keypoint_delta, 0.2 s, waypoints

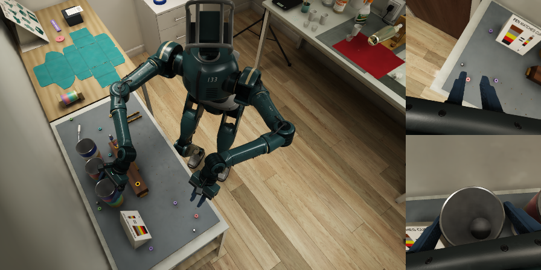R -429 1134 433, -52 70 -48, -68 -1 73, 106. L -32 1053 357, -34 87 -37, -76 -1 65, 26. Base. Camera 1287, -1 84 54, 100 1 0

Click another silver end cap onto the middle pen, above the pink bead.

R500500500482500520518501480 B500500500
